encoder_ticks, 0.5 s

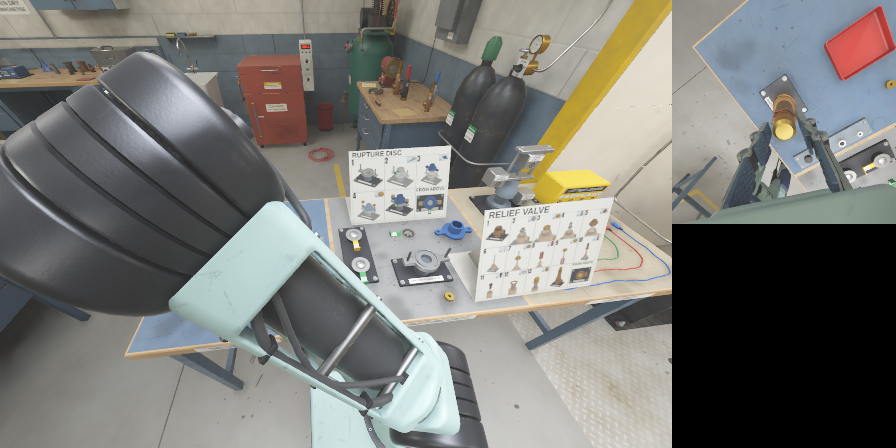R joints -77 32 -42 89 23 67 139, 384 384 1119, 0 0 -100, 95 -31 0, 47. Torso joints 438. Base. Camera 0 126 1575, 69 -8 -72, -11 -99 0
1177,2413,1575,3062,2304,2813,3625,47,438,0,0,2048

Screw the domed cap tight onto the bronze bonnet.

1178,2366,1582,3034,2262,2870,3560,79,438,0,0,2048
